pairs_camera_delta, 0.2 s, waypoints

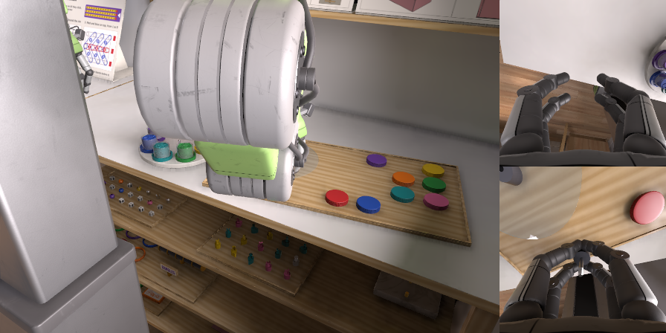R 63 15 797, -1 86 52, 72 37 -59, 0, tips 19 -7 145, 18 3 145, -18 5 146, -18 -5 146. L -465 -201 988, -1 86 51, 96 16 -25, 40, tips 18 28 147, 18 -28 147, -18 -28 146, -18 28 147. Base. Camera 1277, 1 -86 -52

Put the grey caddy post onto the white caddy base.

R: position x=-8 y=-24 z=-6 rotation rx=+0.0 ry=-5.5 rz=-3.3 grip=+1 thumb thumb_x=+0 thumb_y=+20 thumb_z=-11 index index_x=+0 index_y=-29 index_z=-19 middle middle_x=+0 middle_y=-31 middle_z=-19 ring ring_x=+0 ring_y=+32 ring_z=-21 | L: position x=+0 y=+0 z=+0 grip=+1 thumb thumb_x=+0 thumb_y=+0 thumb_z=+0 index index_x=+0 index_y=+0 index_z=+0 middle middle_x=+0 middle_y=+0 middle_z=+0 ring ring_x=+0 ring_y=+1 ring_z=+0 | base forward=+0 left=+0 turn_left=+0.0
